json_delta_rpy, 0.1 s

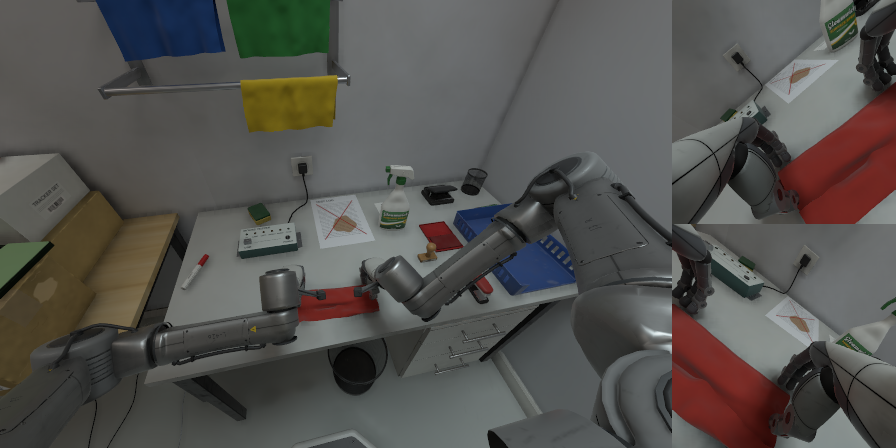R 520 -197 761, 0 0 -100, 100 -3 0, 42, tips 14 23 134, 25 80 135, 7 81 135, -11 82 131. L 539 12 761, 0 0 -100, -99 13 0, 41, tips 14 -22 134, 25 -79 135, 6 -80 135, -11 -80 132. Base. Head -11 43. Camera 137 -17 1411, 72 -15 -68, -20 -98 0

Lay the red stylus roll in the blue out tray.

{"right": {"position": {"x": 0.1, "y": 0.0, "z": -2.2}, "grip": 0.43}, "left": {"position": {"x": -0.2, "y": -0.2, "z": -2.1}, "grip": 0.40}}
